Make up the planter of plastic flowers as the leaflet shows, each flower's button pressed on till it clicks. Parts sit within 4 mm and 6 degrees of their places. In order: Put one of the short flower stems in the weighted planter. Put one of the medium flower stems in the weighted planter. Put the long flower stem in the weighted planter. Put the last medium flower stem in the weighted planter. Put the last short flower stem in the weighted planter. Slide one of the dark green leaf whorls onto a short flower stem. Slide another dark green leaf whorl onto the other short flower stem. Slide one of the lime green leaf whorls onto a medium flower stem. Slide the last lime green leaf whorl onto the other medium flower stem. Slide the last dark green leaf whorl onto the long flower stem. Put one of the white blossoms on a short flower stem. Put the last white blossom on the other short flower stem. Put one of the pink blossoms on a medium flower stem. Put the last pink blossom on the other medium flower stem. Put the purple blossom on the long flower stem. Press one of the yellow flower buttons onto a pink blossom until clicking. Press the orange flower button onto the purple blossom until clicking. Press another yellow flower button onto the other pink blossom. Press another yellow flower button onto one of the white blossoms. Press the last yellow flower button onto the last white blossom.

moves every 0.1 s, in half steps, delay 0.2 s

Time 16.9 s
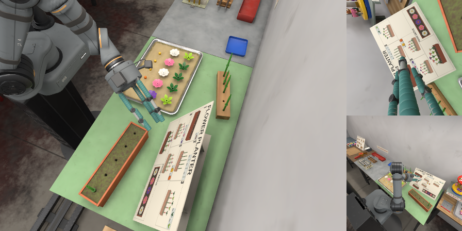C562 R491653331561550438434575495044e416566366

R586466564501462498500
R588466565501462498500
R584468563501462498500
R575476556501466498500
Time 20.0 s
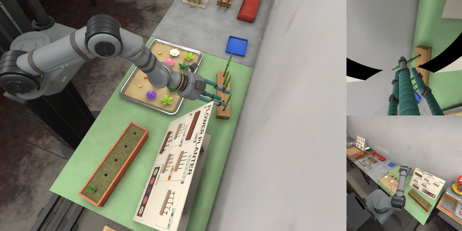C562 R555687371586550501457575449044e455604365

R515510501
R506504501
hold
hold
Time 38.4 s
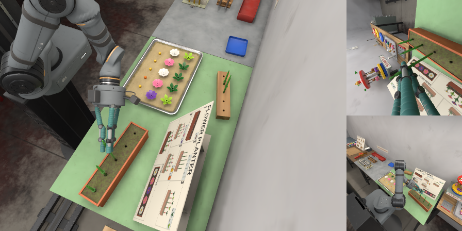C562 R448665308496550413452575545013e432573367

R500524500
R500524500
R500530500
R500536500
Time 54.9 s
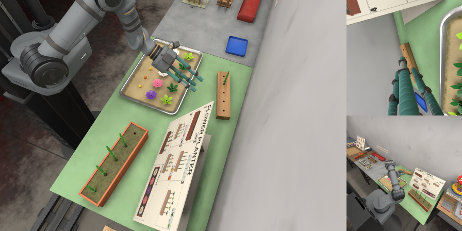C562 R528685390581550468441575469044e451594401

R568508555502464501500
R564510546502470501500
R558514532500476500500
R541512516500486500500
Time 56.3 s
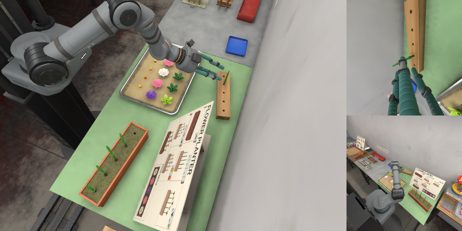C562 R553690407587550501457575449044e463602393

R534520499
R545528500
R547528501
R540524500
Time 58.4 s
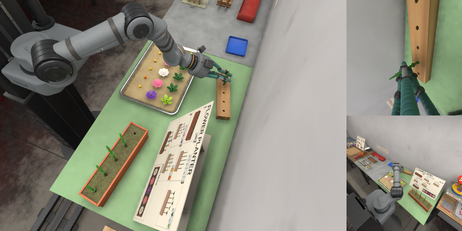C562 R567698407587550501458575450013e471613394

R500450500
R497442501
R487444500499500502500
R470450498
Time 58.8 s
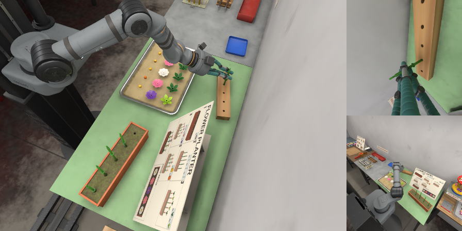C562 R567690407587549501458575450013e469605393

R441464492500504500500
R418476485500510500500
R413486472500522500500
R417494456500532500500
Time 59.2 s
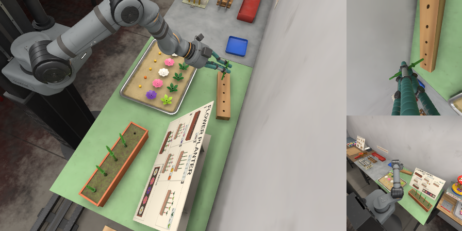C562 R560682407587550501457575450013e464597392

R425500448498538499500
R429500446497540501500
R429500446499540502500
R431498447500540500500
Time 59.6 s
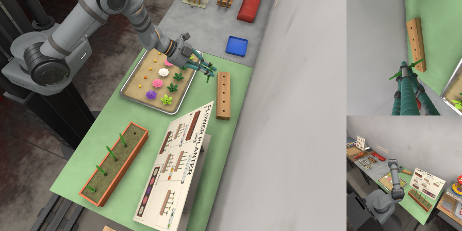C562 R540679397585550481447575461013e454589397

R430498448498540499500
R430498448497540501500
R430498448497540501500
R429500446499540502500
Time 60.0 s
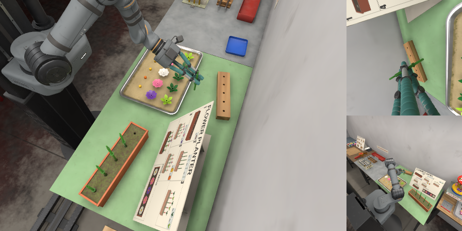C562 R525678386576550458438575478013e450587402

R429500446500540500500
R430498448498540499500e495500511
R429498450497540501500e495502506
R427498449499540502500e498496504
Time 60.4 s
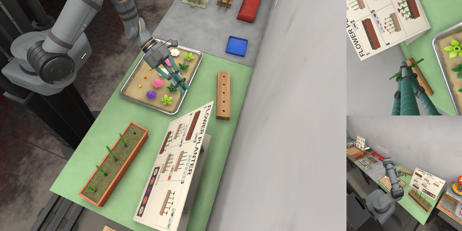C562 R509678374561550439434575496013e448586405

R427498449500538500500
R428498448498538499500
R428498448497540501500
R427498449499540502500
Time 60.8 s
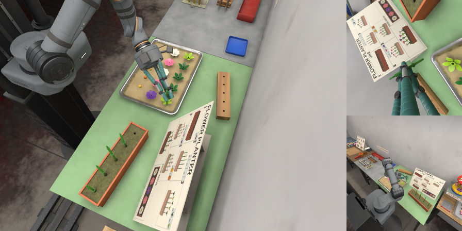C562 R495677365544550426435575512013e447585405

R427498449500540500500
R427498449500540500500
R430498448499538502500
R434502448499534502500
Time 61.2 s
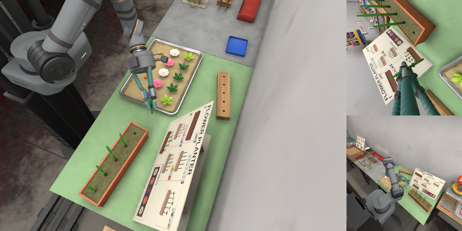C562 R480676354522550416441575530013e449584403

R449508445500526500500e508508462
R466512444500518500500
R482512457500510500500
R493508474
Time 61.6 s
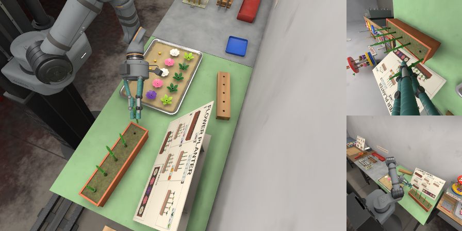C562 R466677342500550413450575543013e451584396

R498504490
hold
R501500498
hold
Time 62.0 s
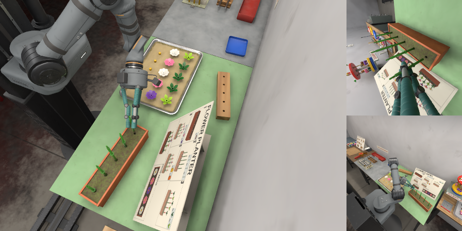C562 R463679336497550413452575545013e452585392

R500500500
hold
hold
hold
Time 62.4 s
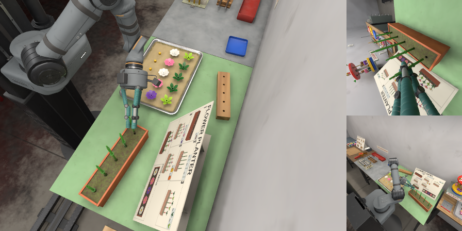C562 R464679335497550413452575545013e452585392

R502510501497500501500
R502520501
R502526501
R502526501
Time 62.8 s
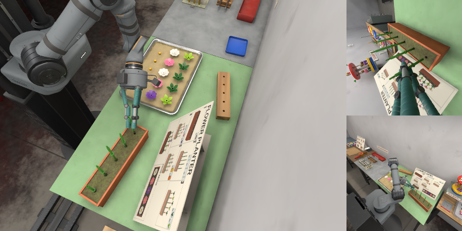C562 R464680336496549413452575545013e453586392

R500530500
R500536500
R500532500
R500522500
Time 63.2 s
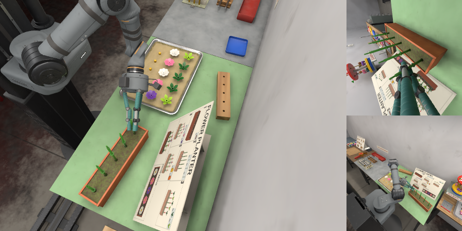C562 R464687336496548413452576544013e457594395

R500512500
hold
hold
R500502500500500500522
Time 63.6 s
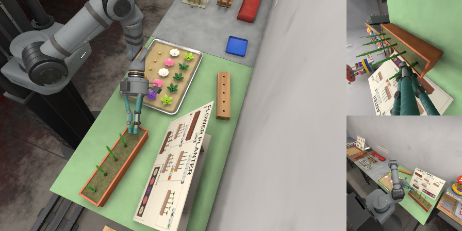C562 R464691336496548413451576544013e458596396

hold
hold
hold
hold
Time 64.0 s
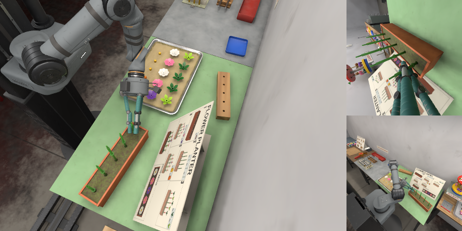C562 R464691336496548413451576544020e459597396

hold
hold
hold
R500492513
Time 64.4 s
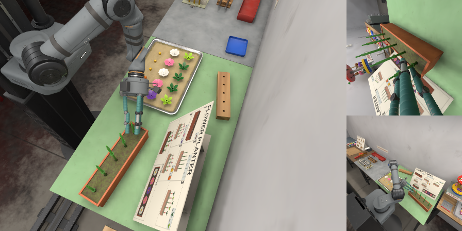C562 R464691336497548413452576544035e458597396

R502484528500500500527
R502476544502498501500
R503472551502496501500
R505478543503492504500e477478522
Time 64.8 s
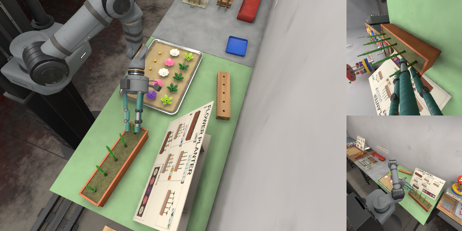C562 R464689339497549413452576544035e458595398

R508488529504488506500
R511494517505478507500
R514496516509470509500
R515496519511468510500
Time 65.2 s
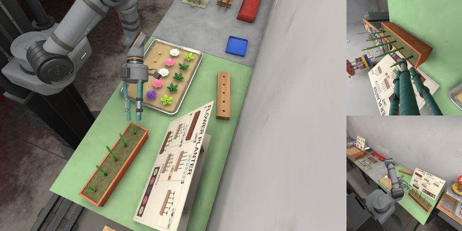C562 R466684348502551414446573542039e452588403

R517496520512468511500
R518498523515468510500
R519498525519468507500
R519498525521470506500
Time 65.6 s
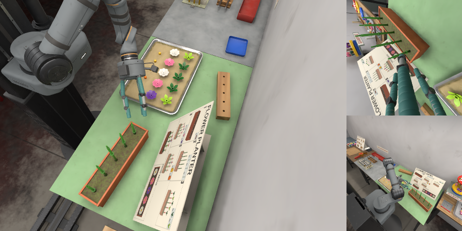C562 R469684352517558420433566534062e446583402

R519498525523472507500
R519498528526472506500e452464440
R521498529527472505500e449470433
R521498529525472504500
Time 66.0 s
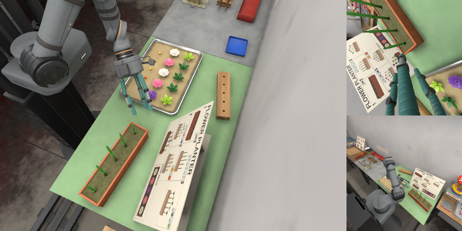C562 R473683357530570436422557526062e438575394

R522500531525472504500
R523502534524472506500
R523502534524470506500
R523502534521468506500
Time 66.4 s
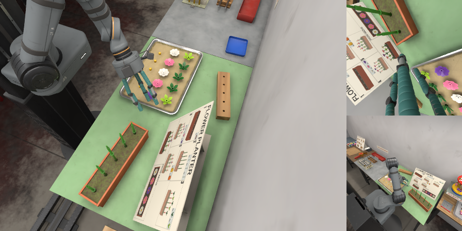C562 R478683365539583460415549518062e428568379

R523504534519468507500
R524506532517466506500
R524504532514466507500
R520504531512464508500
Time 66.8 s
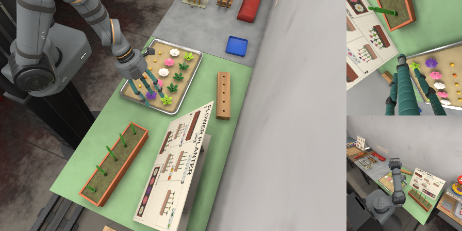C562 R483684372542589483410543503062e427566372

R521506533510464507500
R520508531508464506500
R519508530505464507500
R519508528504464506500
